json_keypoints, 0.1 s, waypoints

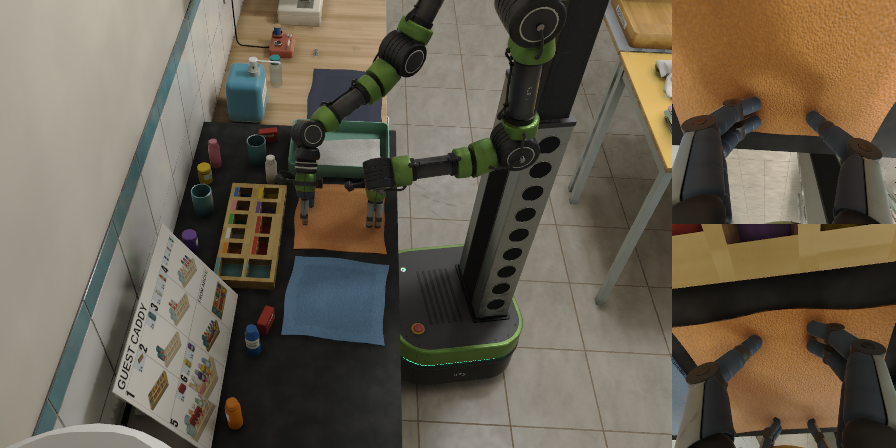R 541 121 19, 0 0 -100, -19 -98 0, 49, tips 0 -33 146, 12 33 146, -12 33 146. L 355 155 20, 0 0 -100, -19 -98 0, 49, tips 0 33 145, 12 -33 146, -12 -33 147. Base. Camera 660 1424 1416, -10 -66 -74, -99 13 2
{"right": {"points": [541.1, 120.8, 139.2, 548.0, 154.4, 19.2, 534.8, 87.0, 19.2], "thumb": [0.0, -33.1, 145.5], "index": [11.5, 32.6, 146.5], "middle": [-11.5, 32.7, 146.3]}, "left": {"points": [355.1, 154.7, 139.5, 348.7, 121.1, 19.4, 361.9, 188.9, 19.6], "thumb": [0.0, 33.2, 145.5], "index": [11.5, -32.8, 146.3], "middle": [-11.5, -33.1, 146.5]}, "base": [0.0, 0.0, 0.000]}

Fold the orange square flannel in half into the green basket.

{"right": {"points": [541.4, 119.3, 136.5, 546.1, 144.4, 16.8, 536.9, 97.2, 16.2], "thumb": [0.0, -21.1, 142.5], "index": [11.5, 23.6, 144.5], "middle": [-11.5, 23.7, 144.3]}, "left": {"points": [355.4, 154.2, 136.4, 351.2, 132.8, 16.3, 359.7, 176.9, 16.5], "thumb": [0.0, 19.7, 142.9], "index": [11.5, -22.7, 144.3], "middle": [-11.5, -22.1, 144.5]}, "base": [-0.1, -0.7, 0.000]}
